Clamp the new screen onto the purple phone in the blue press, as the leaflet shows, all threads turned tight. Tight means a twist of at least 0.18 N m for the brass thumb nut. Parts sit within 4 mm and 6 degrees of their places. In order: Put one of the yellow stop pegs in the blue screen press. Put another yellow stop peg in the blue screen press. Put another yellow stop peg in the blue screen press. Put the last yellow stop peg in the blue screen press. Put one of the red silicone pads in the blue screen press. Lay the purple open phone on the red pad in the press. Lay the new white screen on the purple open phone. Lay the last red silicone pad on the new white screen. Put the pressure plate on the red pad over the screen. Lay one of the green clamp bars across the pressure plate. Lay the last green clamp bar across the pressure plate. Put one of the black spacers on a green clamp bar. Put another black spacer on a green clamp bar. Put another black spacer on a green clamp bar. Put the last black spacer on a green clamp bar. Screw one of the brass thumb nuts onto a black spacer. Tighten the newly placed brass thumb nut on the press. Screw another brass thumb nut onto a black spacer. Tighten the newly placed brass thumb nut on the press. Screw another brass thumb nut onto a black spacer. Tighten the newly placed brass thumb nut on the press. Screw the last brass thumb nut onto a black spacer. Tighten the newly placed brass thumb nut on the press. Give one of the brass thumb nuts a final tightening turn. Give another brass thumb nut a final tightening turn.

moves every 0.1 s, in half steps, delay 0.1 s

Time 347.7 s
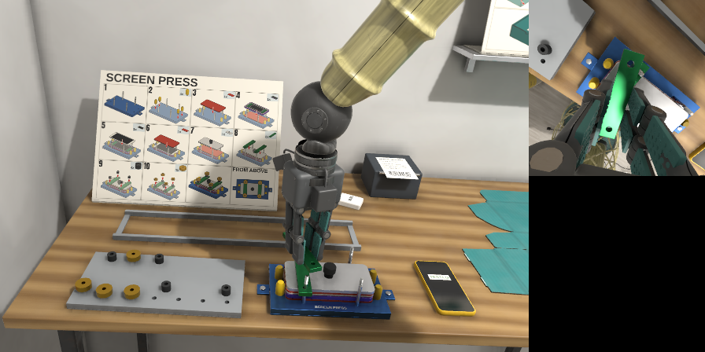C526 R526604401500600500594500533021e590450372

R570500496500538500500
R567500497500534500500
R563498497500528498500
R549500496500518498500
R533502497500508498500
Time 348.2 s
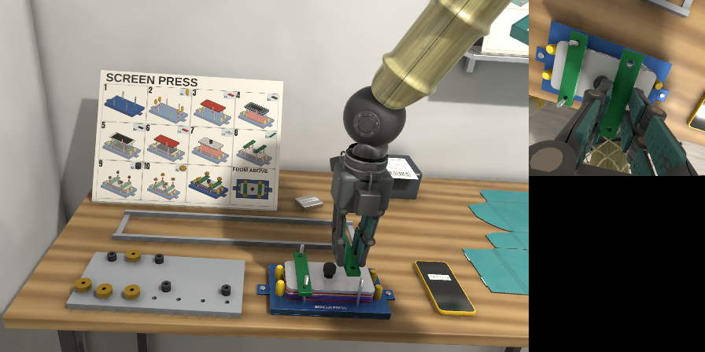C526 R544604400500600500600500503021e597444366

R516504499
R508504501
R502502500
hold
hold
hold
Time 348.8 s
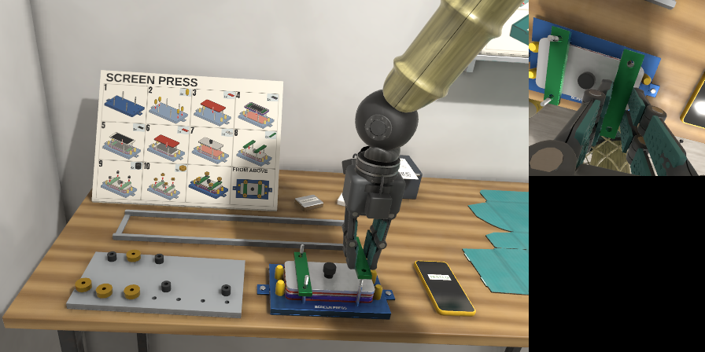C526 R548605400500600500600500501021e598444366

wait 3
R500502500
R500506500
R500510500
R500512498
R500510498500500502500
R502510498501500506500
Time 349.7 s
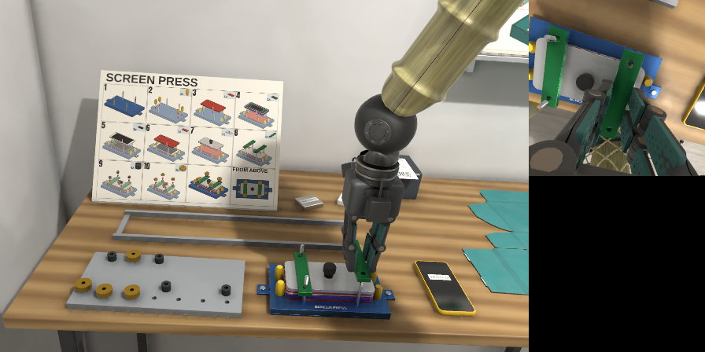C526 R548607400500600500600500501021e596445367

R504510501500500510500
R504510501500500512500
R504508501500500510500
R502510498
R502512498500500498500
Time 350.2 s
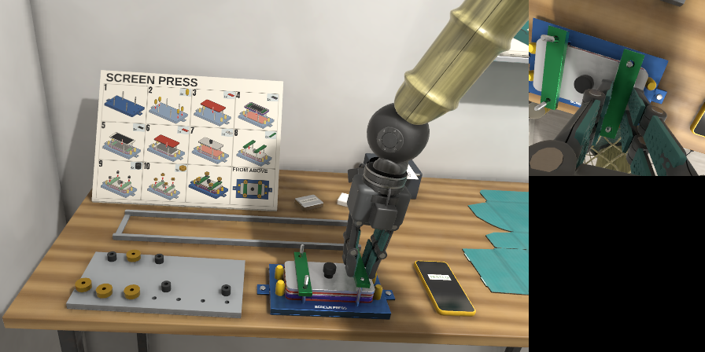C526 R548610400491600500600509501021e602447370

R498512498499500492500
R496508499500500488500
R496508499500500490500
R498510500501500494500e479506503
R500512500501500496500e485508506
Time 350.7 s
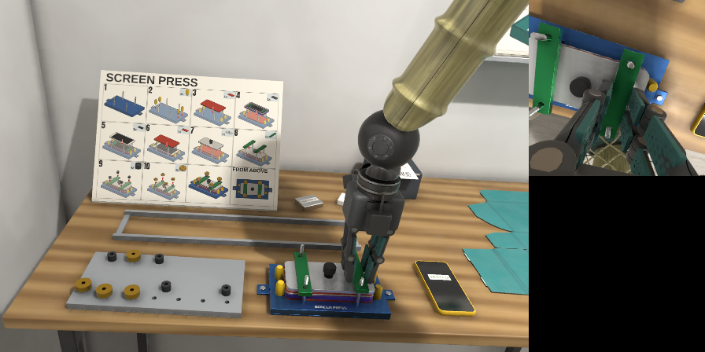C526 R548612400498600500600502501021e595448370

R500512500e485506504
R498510500500500498500
R498506498
hold
R500502500
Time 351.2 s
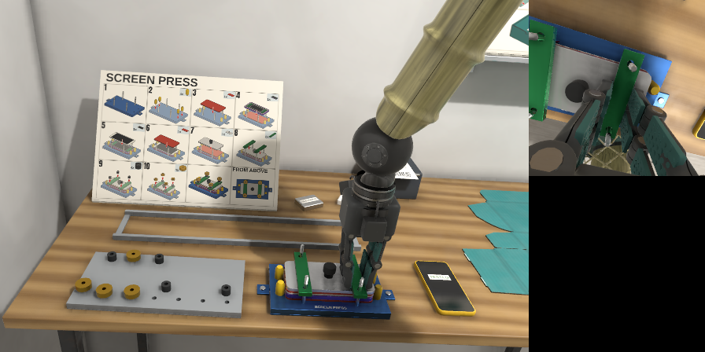C526 R548615400500600501600500501021e591449371

hold
hold
hold
R500500500498500500510
hold
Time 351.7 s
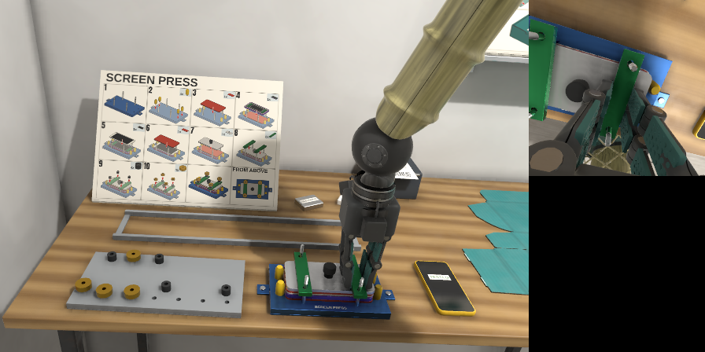C526 R548615400500600500600500501021e591449371

hold
hold
hold
R500486500
R500470500
R490442498
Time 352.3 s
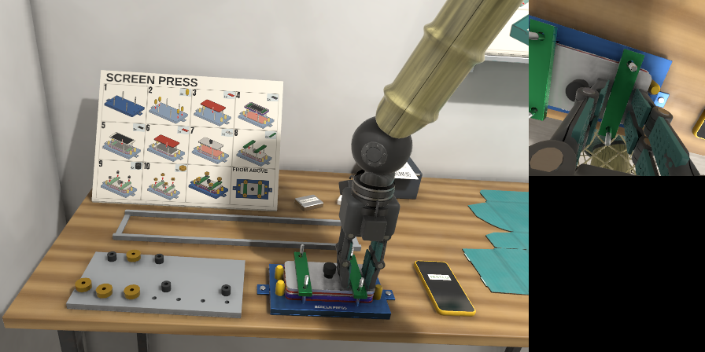C526 R548614400500600500600500501032e592449371

R476420496
R444434495e505474468
R410466493500500498497e462498485
R390492494e434512497
R386500493500500500500
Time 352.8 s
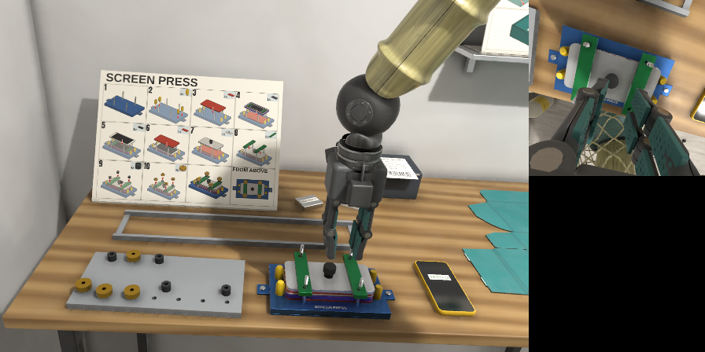C526 R537599399500600500600500501029e593443363

R388500489
R390500490
R392512490
R394524492e428538508
R416542494
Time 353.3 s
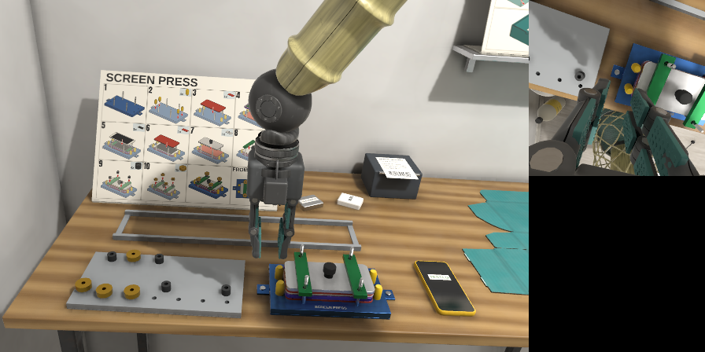C526 R507600396501600500600499501029e573449362

R446554495
R472552497
R488542500
R498526500
R502514498
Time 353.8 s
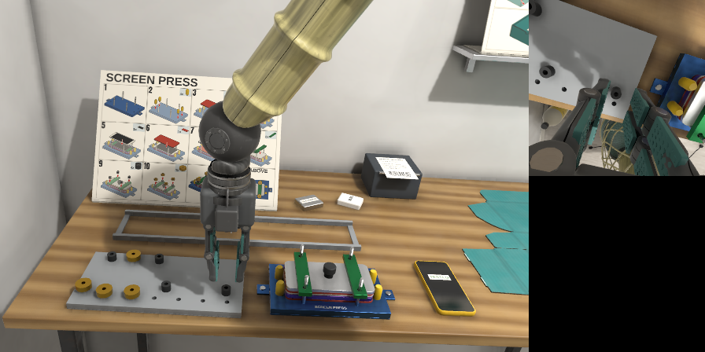C526 R492612395500600500600500501029e558459366

hold
hold
hold
R498512500
R498524498
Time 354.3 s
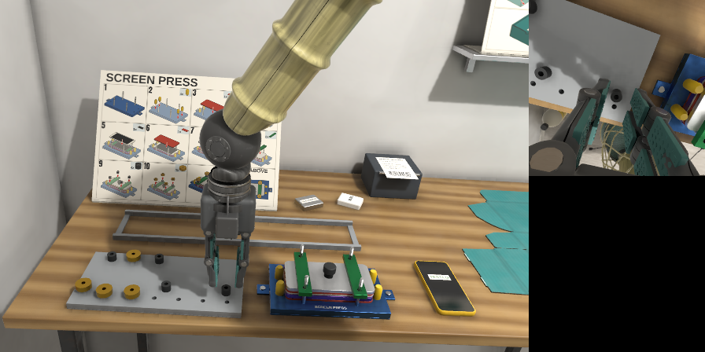C526 R493614395500600500600500501029e558460366

R500530498
R500526498
R500518498
R500512500
hold
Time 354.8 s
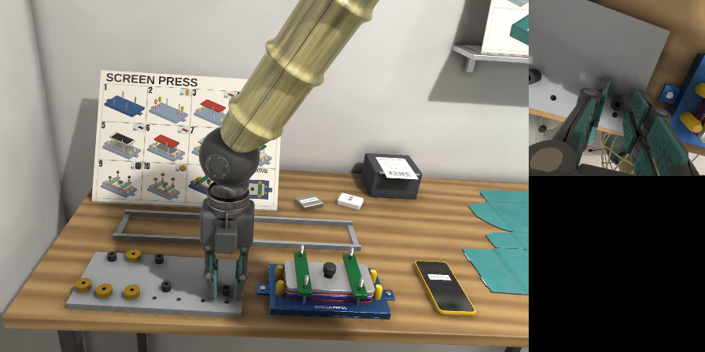C526 R492621395500600500600500501029e554464367

hold
R500498498500500500479
hold
hold
hold
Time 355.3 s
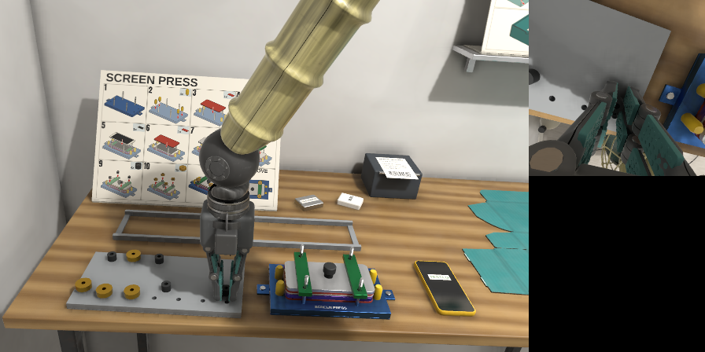C526 R493621395500600500600500501011e554464367

hold
R500500500
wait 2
R500486500
R504470501
R514446498e540464491
R529430495e557452487
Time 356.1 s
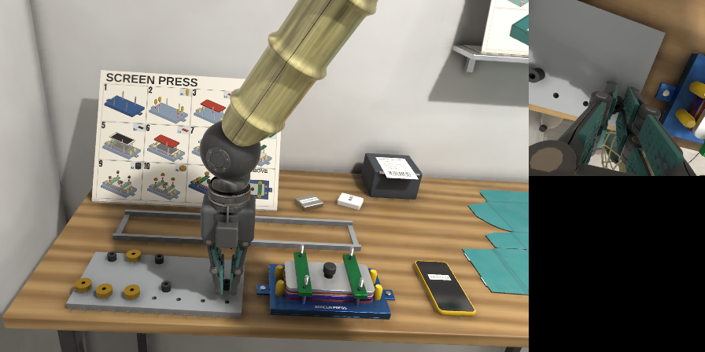C526 R493617395500600500600500501011e555462366

R554432493
R577448489
R589472489
R591490489
R579498489
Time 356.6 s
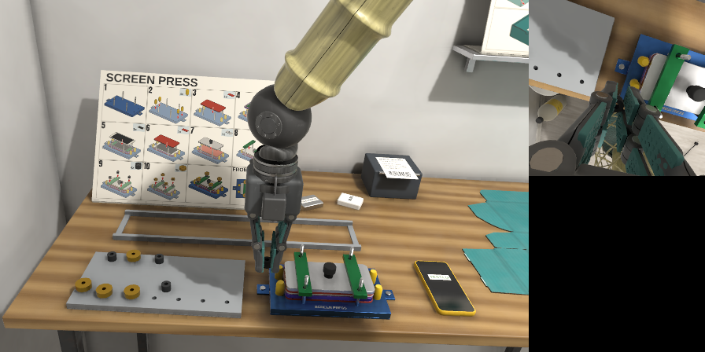C526 R511603393499600500600501501011e572449362

R564500493
R546502494
R529504495e518496503
R515504496
R506504499
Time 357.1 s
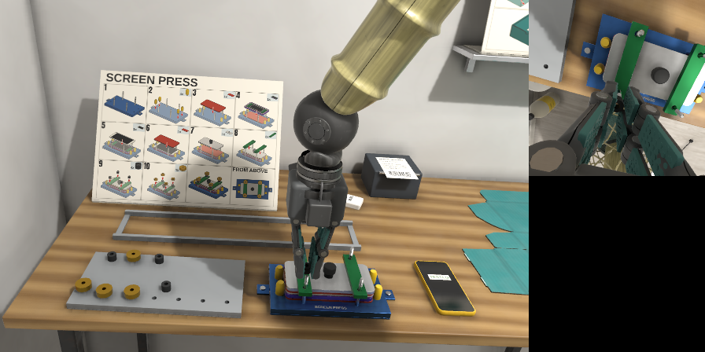C526 R525604391500600500600500501011e581445361

R502502500
hold
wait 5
R500502500
R498508500
R498510498
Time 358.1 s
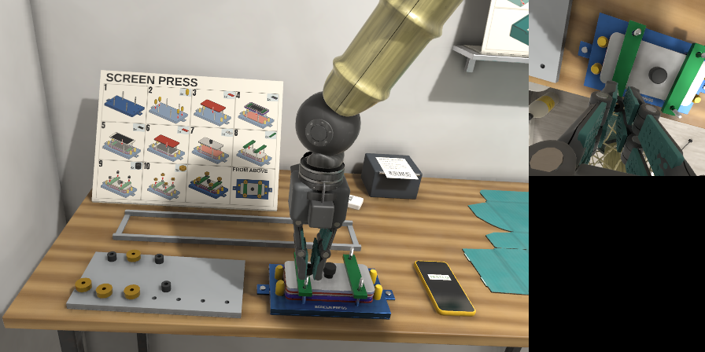C526 R525605391500600500600500501011e581445362

R500512498
R500510500
R498510500501500496500
R496510499501500492500
R494510499501500492500
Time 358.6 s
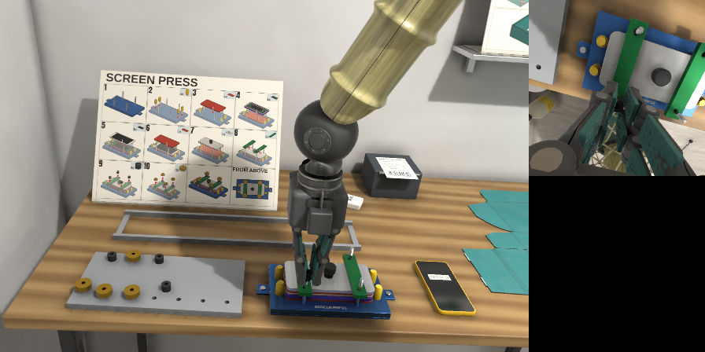C526 R525608391501600500600499501011e578447362

R496510499499500494500
R498512500
R498514500500500502500
R500512500501500506500
R502510498501500508500
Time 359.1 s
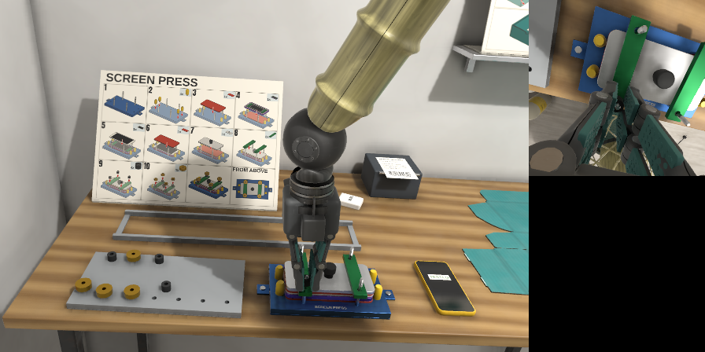C526 R525611391505600500600495501011e573449362

R502510498501500508500
R502510500499500506500
hold
hold
R500500500
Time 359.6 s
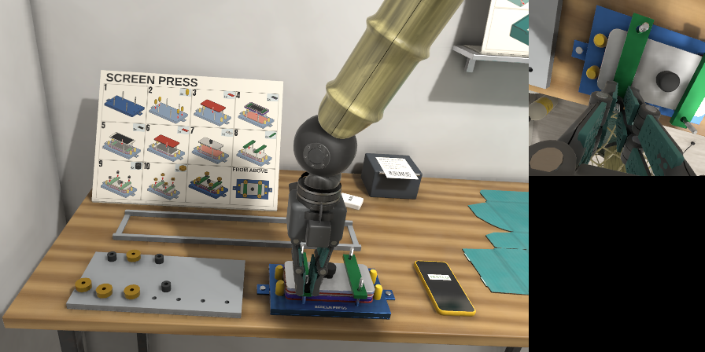C526 R525612391500600500600500501011e575449365

hold
hold
hold
R500500500500500500511
hold
hold
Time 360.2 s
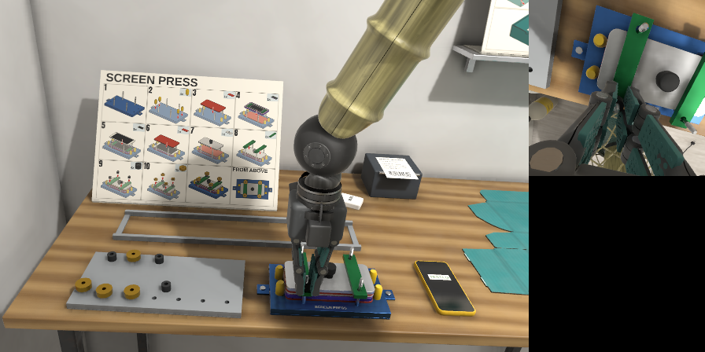C526 R525612391500600500600500501012e576449365

hold
R498496500
R498486500
R496468499
R486440500
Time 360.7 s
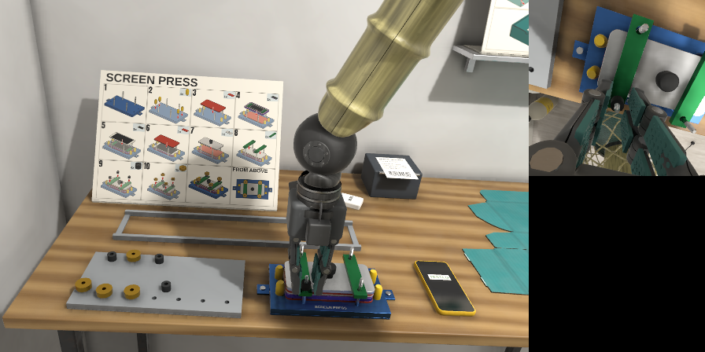C526 R525611391500600500600500501022e576449364

R467420503
R438426506
R414446506500500500507e484498489
R397472509e459516501
R393492508e440528506
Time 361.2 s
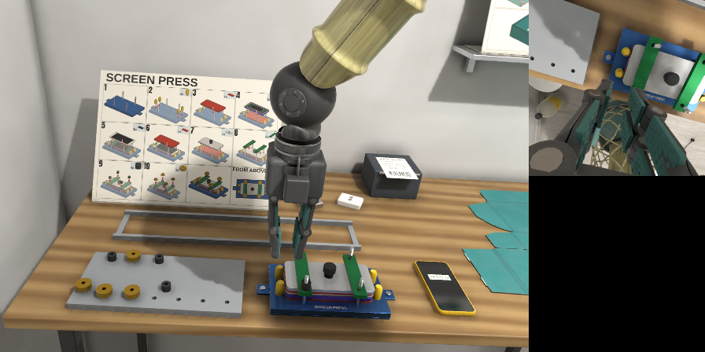C526 R513594392500600500600500501022e580443358

R391500508e432534507
R391502508e432536507
R391508508e430542506
R395520509e428548506
R410544507e429556512
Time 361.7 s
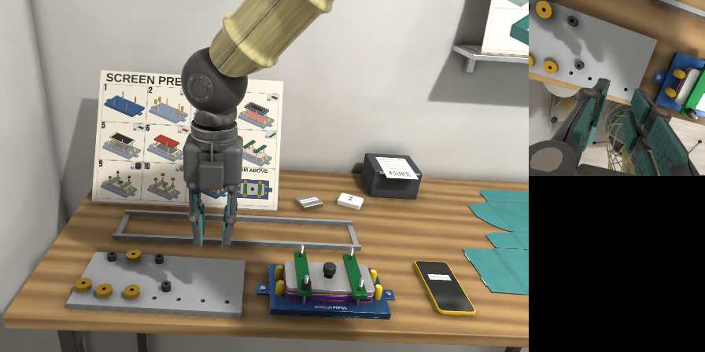C526 R484593394500600500600500501029e562452360

R430564504
R457570503
R479566503
R494550501
R498534500
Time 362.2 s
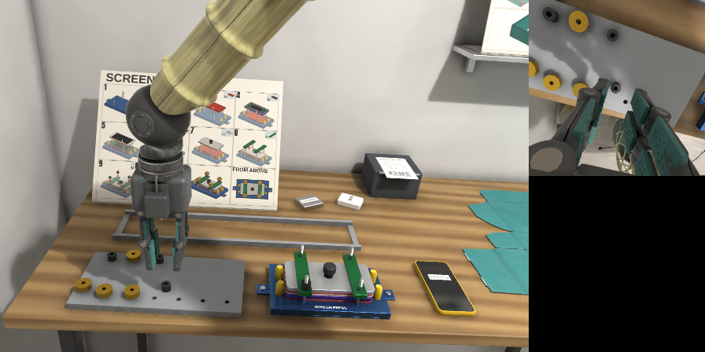C526 R468609395500600500600500501029e546466363

R500518500
R502508500
R502502500
hold
hold
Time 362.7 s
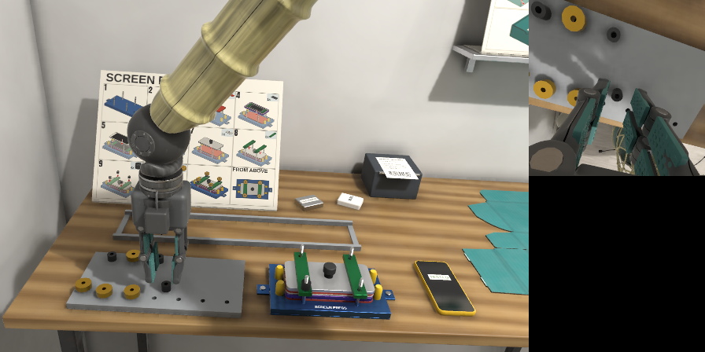C526 R467614396499600500600501501029e544469364

R500512500
R500524498
R500530498
R500528500
R500520500
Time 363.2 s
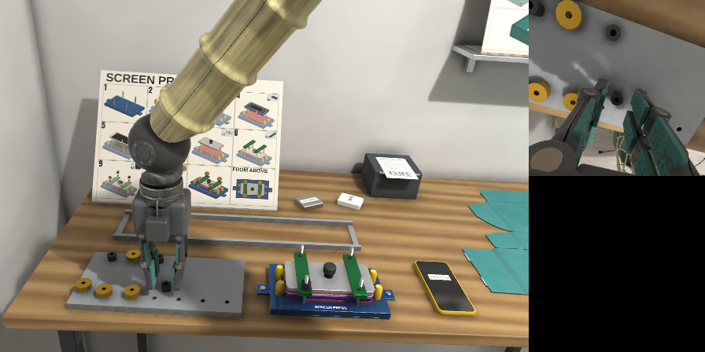C526 R467618395500600500600500501029e542471364

R500512500
hold
hold
R500500498500500500478
hold
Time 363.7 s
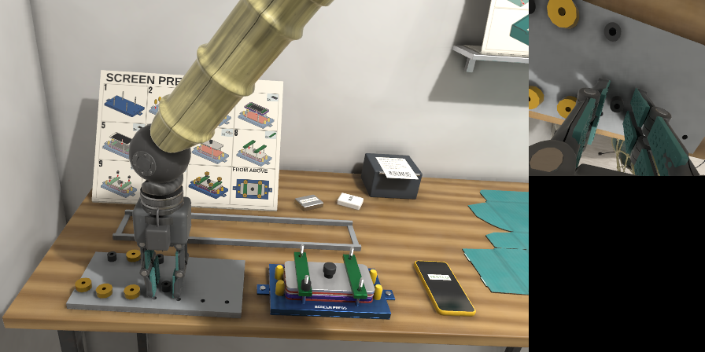C526 R467621396499600500600501501029e540473365

R500500500
Re505502507
hold
hold
R502484500
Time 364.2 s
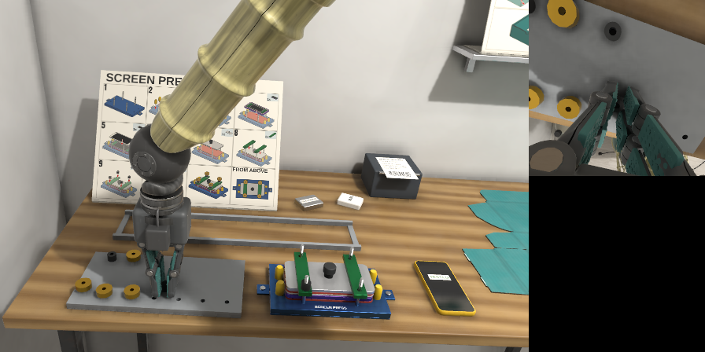C526 R467621396499600500600501501011e541473366

R504466501
R517442505
R535426510
R560430516
R585452523e575452511
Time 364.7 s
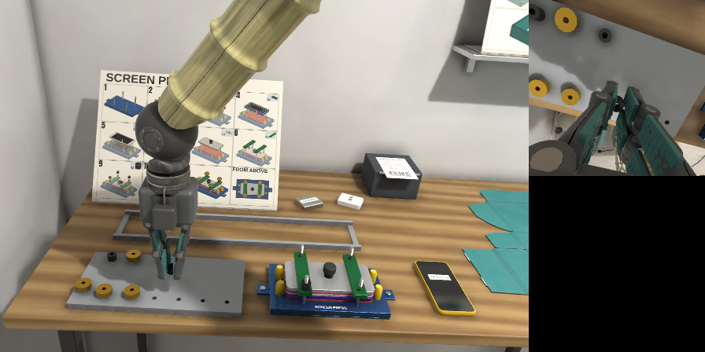C526 R471610397499600501600501501011e547465364

R599476527e578464519
R603492529e572474520
R603500528500498498500e568478518
R603498528
R601500527
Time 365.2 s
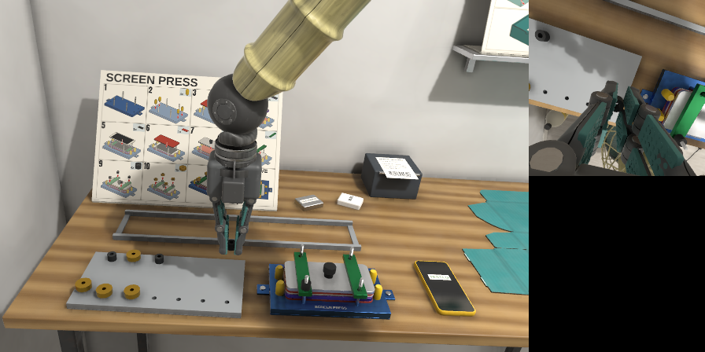C526 R497603404499600500600501501011e567456368

R595500526
R583500522
R568500520
R546500514e535496510
R531504507
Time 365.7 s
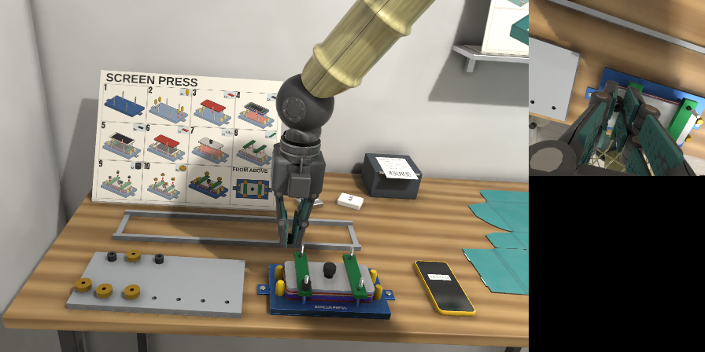C526 R520603410499600501600501501011e583451370

R518504503
R508504501
hold
hold
hold
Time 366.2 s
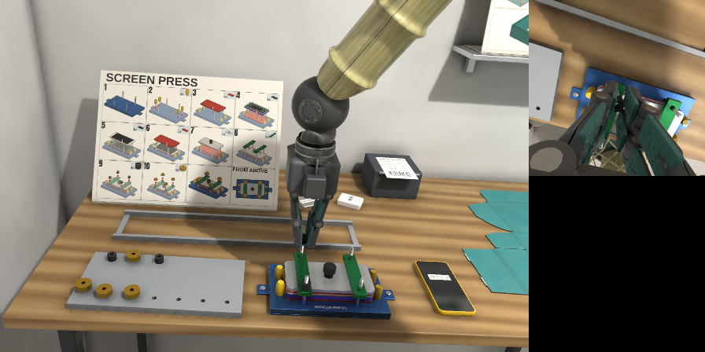C526 R525604411500600501600500501011e586451372

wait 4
R500502500
R500506500
R500510500
R500512500
R498512500500500498500
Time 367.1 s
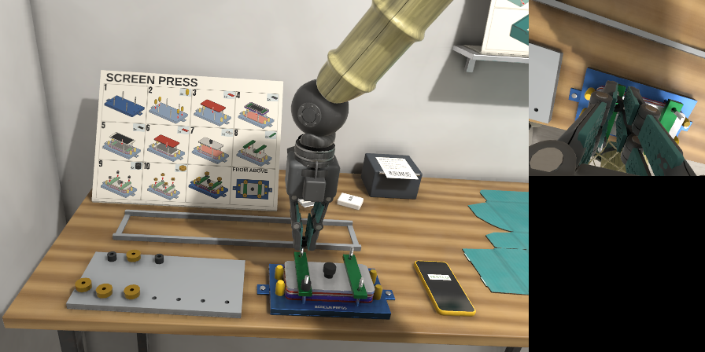C526 R525606412500600501600500501011e586452372

R498510500499500496500
R496510499499500494500
R496510499501500492500
R496512499501500492500
R496512499
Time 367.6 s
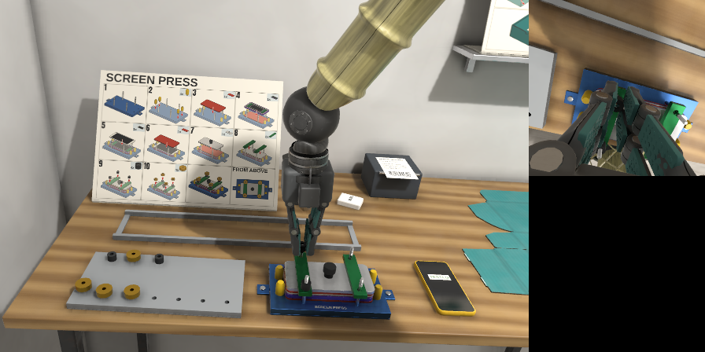C526 R525609412505600500600495501011e580454372

R498512500500500502500
R500510500501500508500
R502510500500500510500
R502510500
R502510500499500504500
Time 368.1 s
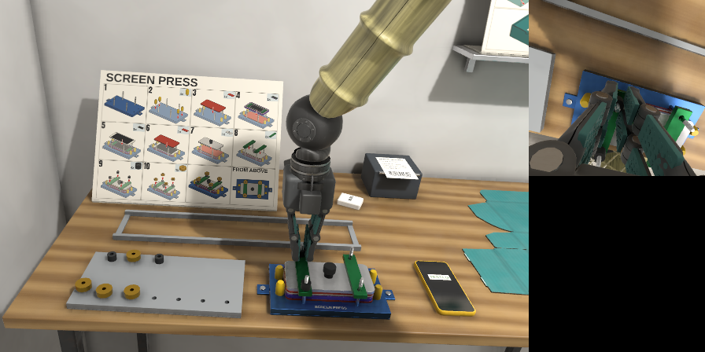C526 R525612412501600500600499501011e580455374

hold
hold
R500504498500500500511
hold
R500502500
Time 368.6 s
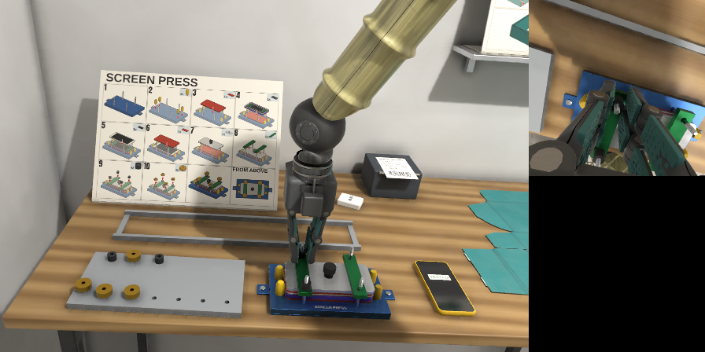C526 R525613411500600500600500501022e582456375

hold
hold
R500488500
R498472500
R490446498
R480422499e531466475
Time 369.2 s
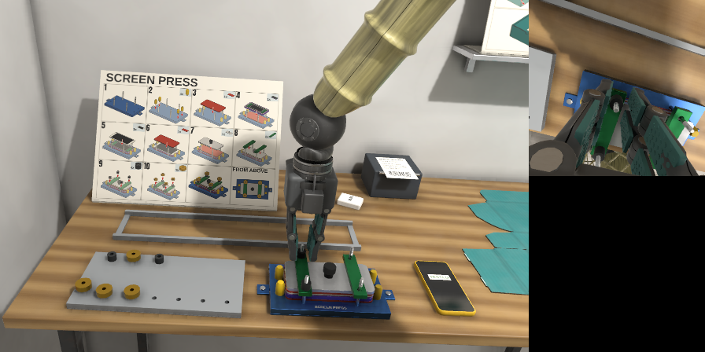C526 R525610412500600500600500501022e583455374

R449432502e507480481
R414462504500500500507e465506492
R392490504
R384500503
R386500503
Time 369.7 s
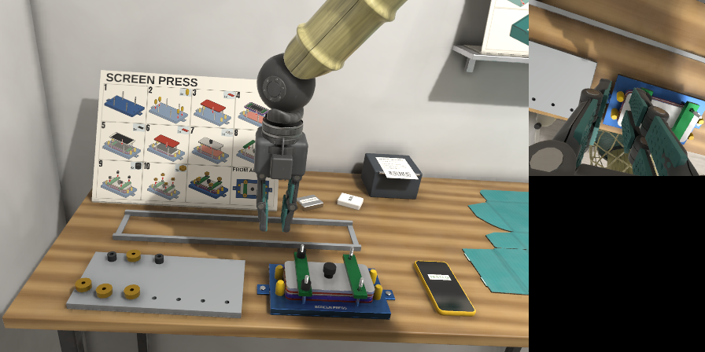C526 R509597412500600501600500501029e579452370

R390500504
R388502503e432542505
R386504503
R394516504
R402534502
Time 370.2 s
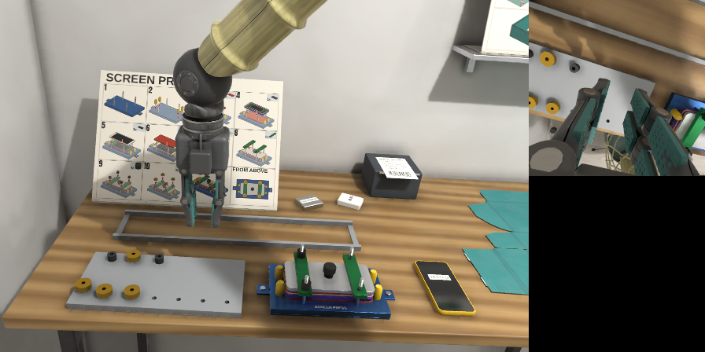C526 R478597413501600500600499501029e559463370

R425552501500500502500
R453562502
R479556503
R494542501
R500524498
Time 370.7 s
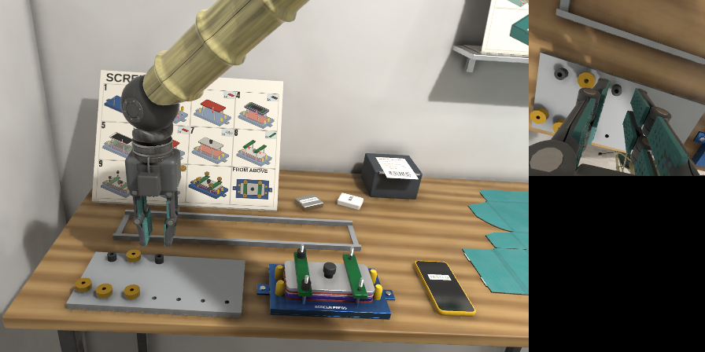C526 R461610414500600499600500501029e544477372

R500512498e501508506
hold
hold
hold
R500500500
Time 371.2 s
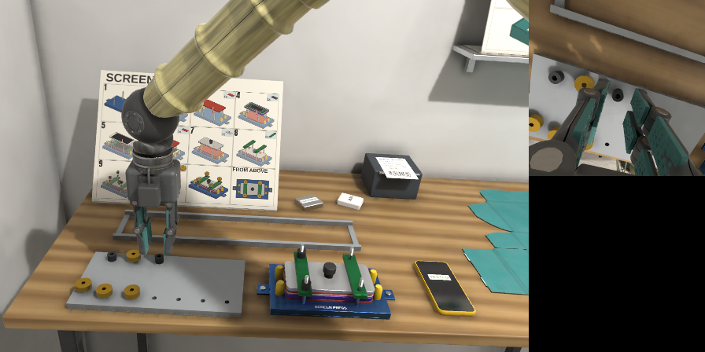C526 R460614414500600500600500501029e543480373

hold
R502510500
R502520498
R500528498
R500528500
